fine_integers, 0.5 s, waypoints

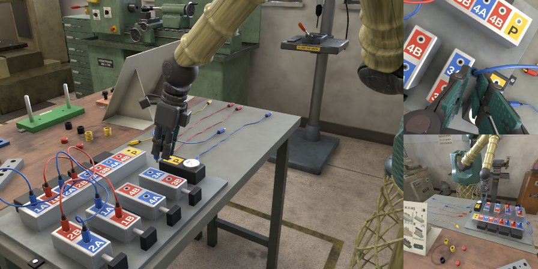R 593 -543 119, 13 -21 -97, -85 -53 0, 14. Camera 1036 171 548, -57 -71 -42, -77 63 -1
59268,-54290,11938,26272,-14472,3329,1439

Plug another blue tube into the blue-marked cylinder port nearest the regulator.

62163,-53359,11624,26596,-13784,3495,728
